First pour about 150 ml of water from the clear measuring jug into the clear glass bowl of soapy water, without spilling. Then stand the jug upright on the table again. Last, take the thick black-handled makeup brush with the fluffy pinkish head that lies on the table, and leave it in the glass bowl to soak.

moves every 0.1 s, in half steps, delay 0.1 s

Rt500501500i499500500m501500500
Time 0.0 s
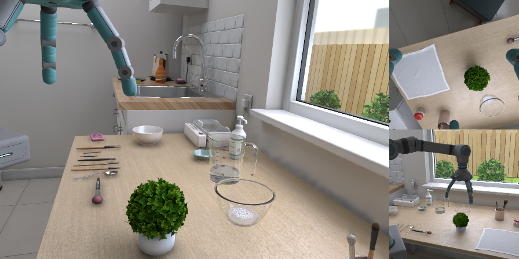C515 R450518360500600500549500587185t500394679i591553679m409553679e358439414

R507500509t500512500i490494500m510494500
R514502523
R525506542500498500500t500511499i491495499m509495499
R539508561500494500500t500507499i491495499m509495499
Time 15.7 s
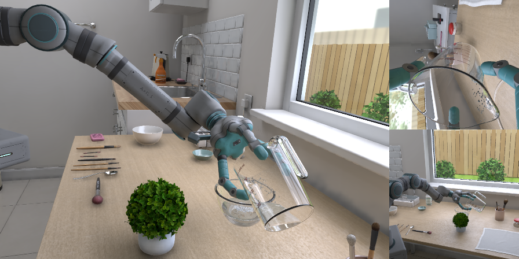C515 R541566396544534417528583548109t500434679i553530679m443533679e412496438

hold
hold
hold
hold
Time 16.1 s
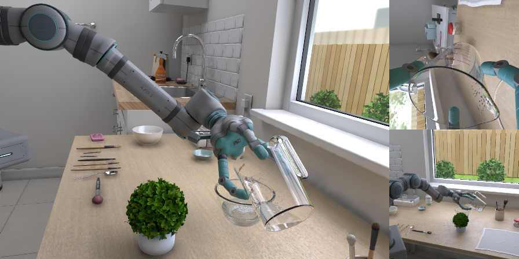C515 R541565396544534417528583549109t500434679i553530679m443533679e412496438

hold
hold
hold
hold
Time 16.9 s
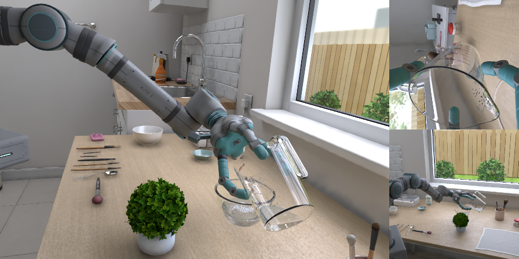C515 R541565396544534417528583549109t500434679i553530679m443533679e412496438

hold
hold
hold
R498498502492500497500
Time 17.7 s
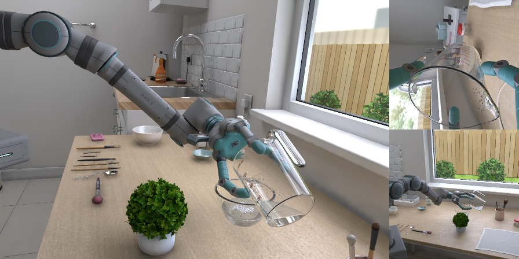C515 R540564397545521413532587537109t500434679i553530679m443533679e413500439

R497496510475500490500
R497496510479500494500
R497496508484500495500
R498496506488500495500
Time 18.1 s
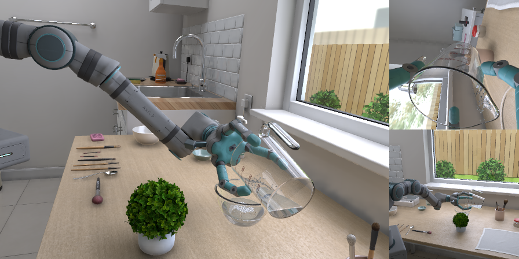C515 R539563400545502411537591521109t500434679i553530679m443533679e415508441

R498496504490500495500
R498498502492500497500
R498498502494500498500
hold
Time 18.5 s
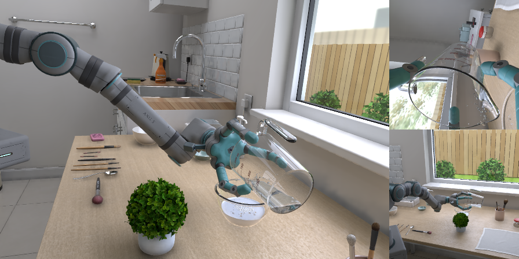C515 R539562400545497411539591516109t500434679i553530679m443533679e415511441

R500500500500500500500
R500500498504500500500
R502500496506500502500
R504500494512500505500
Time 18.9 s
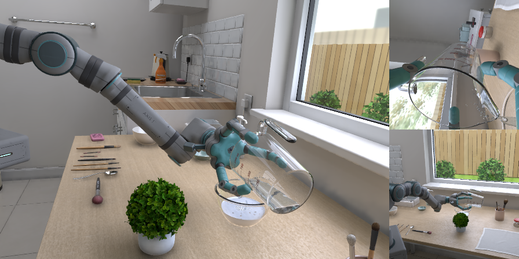C515 R539562400545498411539591517109t500434679i553530679m443533679e415511441

R503502490519500507500
R503502488525500508500
R503506486529500512500
R505502486531500512500
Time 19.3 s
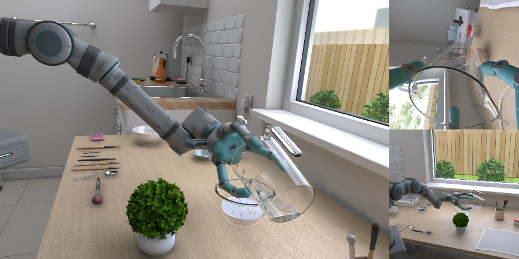C515 R540564398545514412533589532109t500434679i553530679m443533679e414505440

R503502488531500510500
R502500494519500507500
hold
Ri468483491
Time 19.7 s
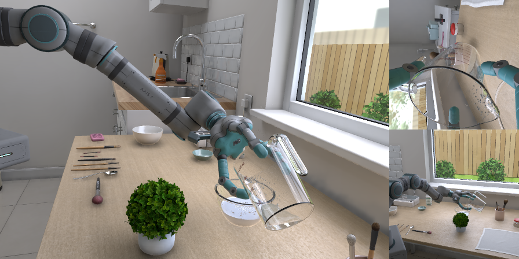C515 R540565396544532416528584547109t500434679i553530679m443533679e412497439

hold
hold
hold
hold
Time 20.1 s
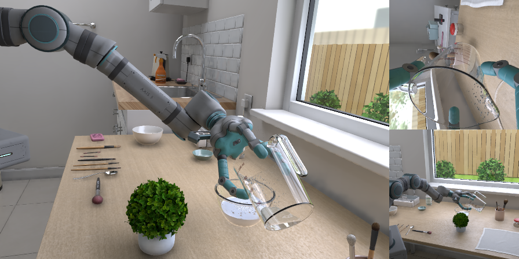C515 R541565396544532416528584547109t500434679i553530679m443533679e412497439

hold
hold
hold
hold
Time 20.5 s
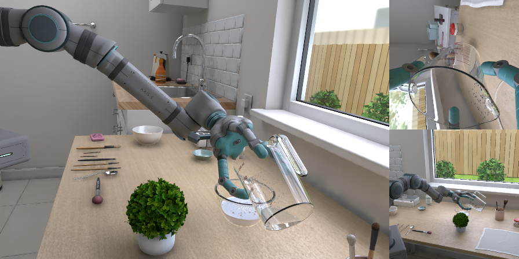C515 R541565396544532416528584547109t500434679i553530679m443533679e412497439

hold
hold
hold
hold
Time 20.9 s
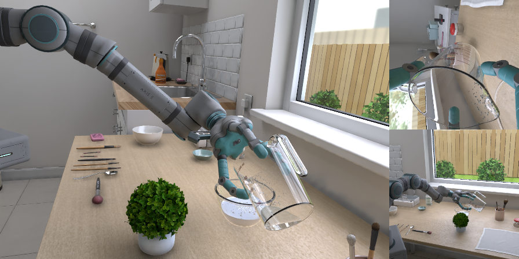C515 R541565396544532416528584547109t500434679i553530679m443533679e412497439

R499486510502500500500
R498470520504500500500
R497450534508500501500
R494444545512500505500
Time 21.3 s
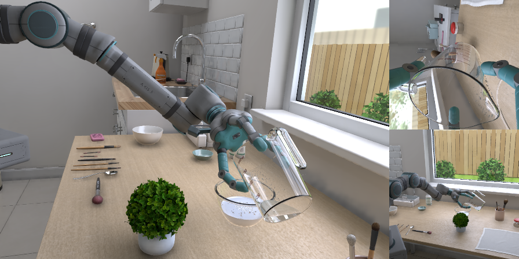C515 R540561399544534417528583549109t500434679i553530679m443533679e412494439

R493440559521496508500
R491444567527492510500
R492452571529488512500
R491470567529486514500
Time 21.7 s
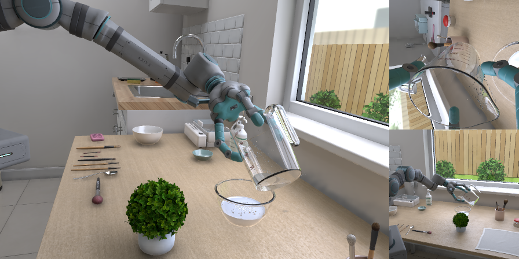C515 R539549413545550426521574563109t500434679i553530679m443533679e406483443

R491478565527484514500
R491484565527482514500
R491488563525480514500
R491490563523478514500
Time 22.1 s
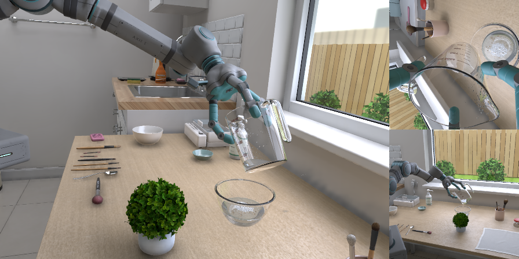C515 R537546430547571448502559581109t500434679i553530679m443533679e400473445

R493490563523478514500
R493488561523480516500
R493490561524480518500
R493492561522478518500
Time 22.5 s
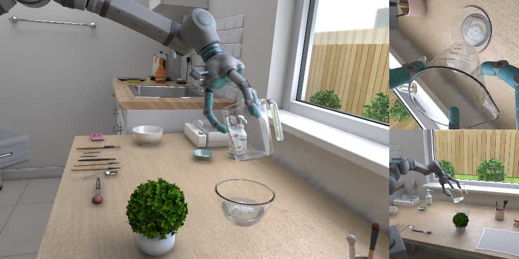C515 R536545443546582466484545588109t500434679i553530679m443533679e399470446

R495490563522478520500
R493490563520480520500
R493490567518478521500
R492494571518476521500
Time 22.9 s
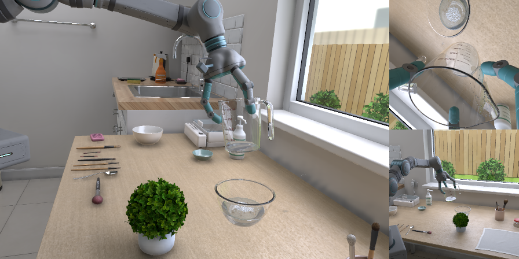C515 R534543458537592487464527589109t500434679i553530679m443533679e402473448

R490508577513472517500
R490524579509470513500
R493554567505472510500
R498578546502474504500
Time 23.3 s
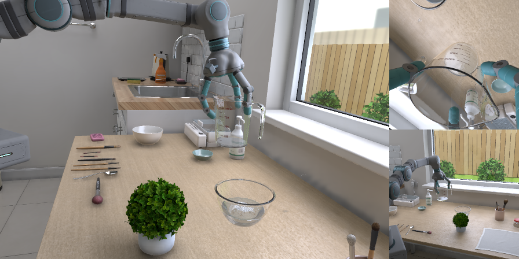C515 R532547475527596502443514581109t500434679i553530679m443533679e408484452

R498592526502480500500i467484491
R499592508502486500500
R500584500
R500568498500498500500
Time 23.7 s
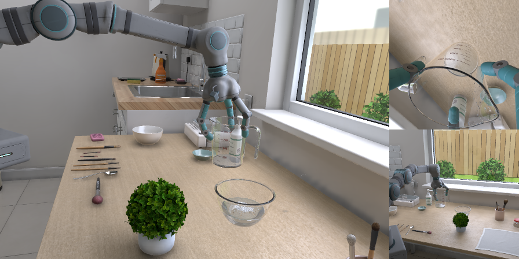C515 R532569480525597506432512573109t500434679i553530679m443533679e410491454

R500546500
R500534498
R500522498
R500514500
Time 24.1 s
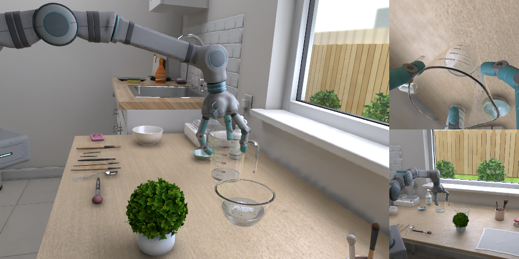C515 R532578480525597506432513572109t500434679i553530679m443533679e411493454

R500506500
hold
hold
hold
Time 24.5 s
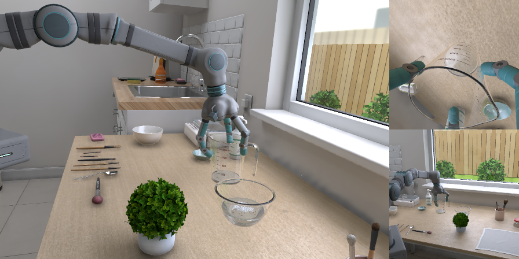C515 R532579480525597506432513572109t500434679i553530679m443533679e411494454

Rt500518498i474486494m527485495
Rt500512501i478488497m520489498
Rt500493505i500501505m504498504
Rt500475504i524515504m482510504
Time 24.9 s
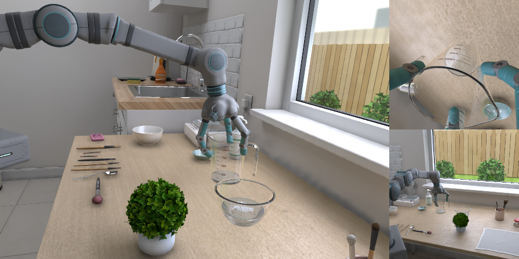C515 R532579480525597506432513572110t500434680i553530680m442533679e411494454

R500502500t500467499i535521499m473516500
Rt500472497i530517497m469518497
Rt500485497i519511495m480512496
Rt500493498
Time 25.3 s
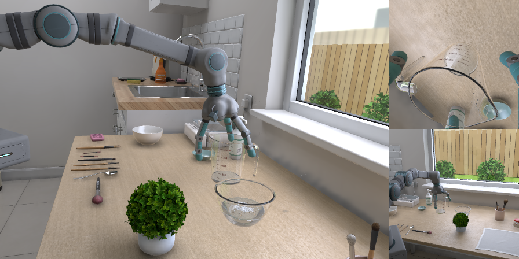C515 R532579480525597506432513572184t500398680i587550681m411551680e411494454

Rt500496499
R498498500t500503499i497498499m503498499
R498482500t500509500i490494500m510494500
R500464500t500512500
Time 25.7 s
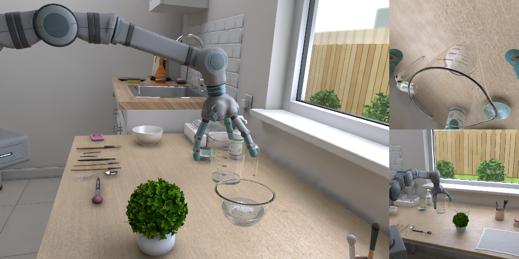C515 R532579480525597506432513572185t500398679i588551679m411551679e411493454

R502438500t500502500i500499500m500500501
R500422500t500503501i497498502m503498502
R494408498t500503499i493496499m507496499
R484410495t500509499i491495499m507496498
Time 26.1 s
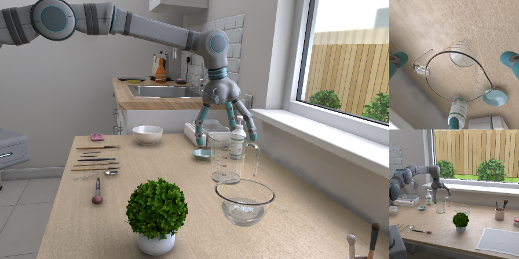C515 R532564480525597506432513572171t500405680i582547680m417548681e410490454

R469440490500506500500t500509499i493496499m505497498
R451488488500514502500t500508499i491495499m508495499
R443512485500516504500t500506500i490494500m510494500
R436514481498526504500t500506500i490494500m510494500
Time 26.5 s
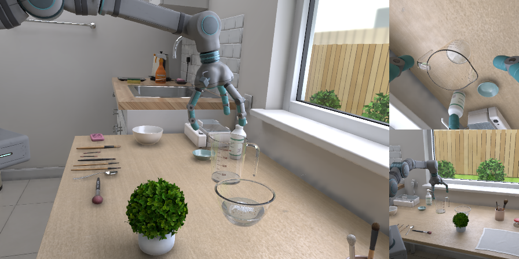C515 R524555478525597505437512577146t500416679i570540679m428541679e403477452

R424522478498544506500t500507500i489494500m511494500
R420526478499554508500t500507500i490494500m511494500
R426524480501558508500t500507500i490494500m511494500
R430524482501562508500t500508500i490494500m511494500
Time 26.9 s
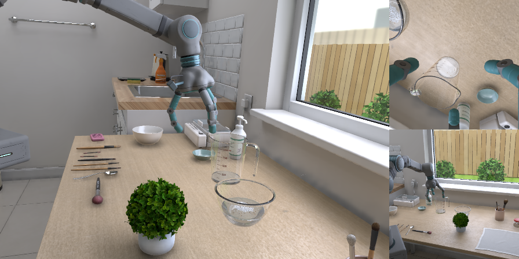C515 R507560473521598497466510594121t500424679i558533679m441534679e393465450

R430524482501562508500t500509500i490494500m510494500
R430522482503560510500t500509500i490494500m510494500
R432522481505562508500t500512500i489494500m510494500
R432524479505562508500t500512500i489494496m510494498
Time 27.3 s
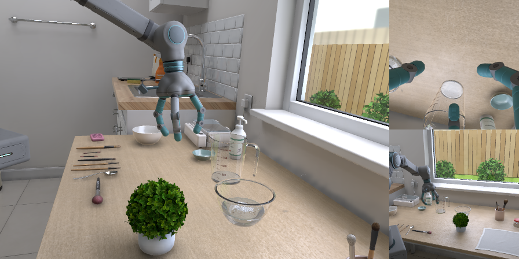C515 R492565469513599491512507599096t500435679i546526679m453527679e386459449

R430524480505562508500t500512500i489494490m511494493
R430524480506562505500t500512500i490494485m510494488
R430522480506562505500t500512496i490494486m511494484
R430522478506564505500t500512491i492496491m509495488
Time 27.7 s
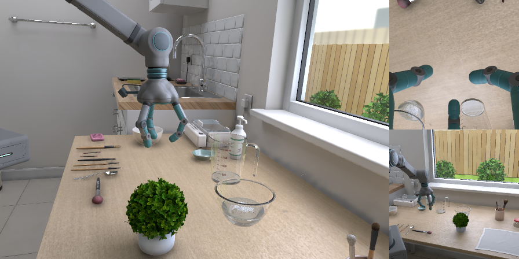C515 R476571465505600492556504582064t500451679i532518667m466519670e380454446

R430524478508564503500t500511488i497498497m503498494
R424526476508562501500t500512486i498499499m503498498
R416528475508560501500t500509494i498499499
R412532475506550502500t500500503i495497498m505497498
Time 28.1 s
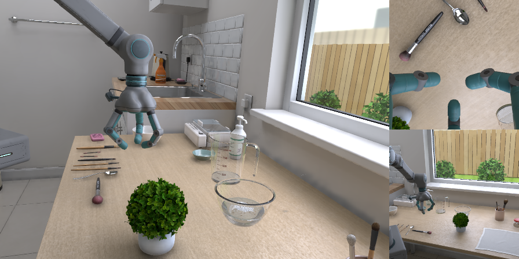C515 R459576460501600497588501547044t500466664i527515661m473516661e372449442

R410538475504536502500t500497503i499500500m501500500
R416544475502520500500t500501496
R428546478502508500500i502501501m499501501
R447544484t500502496
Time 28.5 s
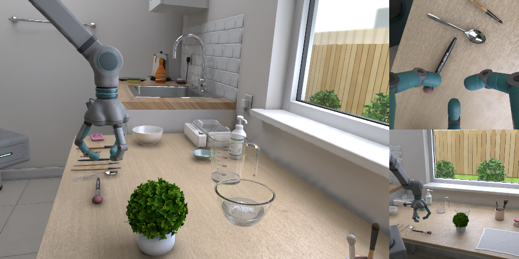C515 R440585455501600500597499524041t500467664i525515661m475515660e361445437

R469538492t500502498i498498499m503498499
R488524497i501500500m499500500
R494512498m499500500
Rt500501500
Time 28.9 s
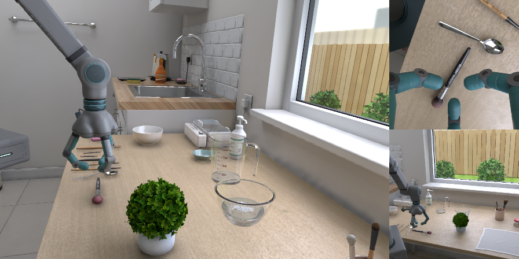C515 R434593454500600500597500524039t500469661i525514661m475514660e360445437

hold
hold
hold
hold
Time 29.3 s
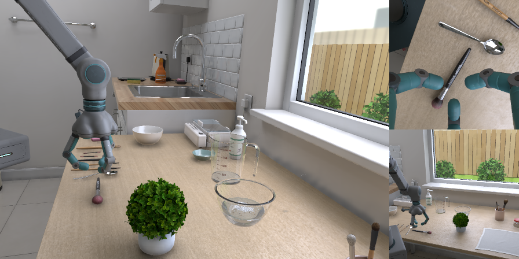C515 R434593454500600500597500524040t500470661i526515661m474515661e360446437

hold
R500500500
hold
hold
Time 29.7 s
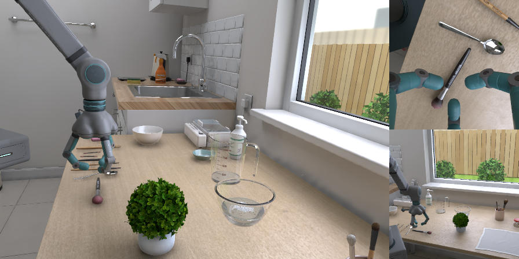C515 R434593454500600500597500524040t500470661i526515661m474515661e360446437

R508514495
R513530493
R511540493500498500500
R512542495
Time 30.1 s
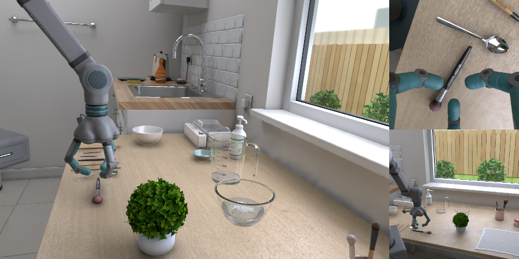C515 R435597453500600500597500525040t500470661i526515661m474515661e364447438

R506538496500498500500
R502530498
R500520500
R500516500
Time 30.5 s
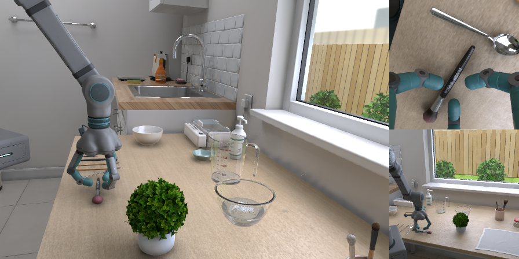C515 R437605452500600500597500526040t500470661i526515661m474515661e370451440

R500514500
R500512500
R500506500
hold
